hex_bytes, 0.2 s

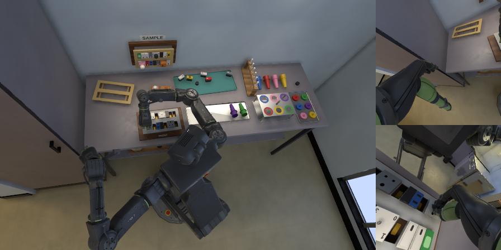R -109 1301 591, -2 100 1, 18 1 -98, 0, tips 15 39 125, 23 48 125, 6 48 124, -10 40 62, -21 39 56. L -317 1071 299, 0 100 0, 63 0 -78, 96, tips 15 12 123, 21 -106 124, 4 -106 125, -13 -107 122, -28 -104 102. Base. Camera 1377, 10 90 42, 99 -11 0

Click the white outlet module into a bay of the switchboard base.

80680983F7FA809808FFE8008008008008008008008008008008008007FB8077F17FF80C7FD800800800000800800800800800800800800800800800800800800800800800800
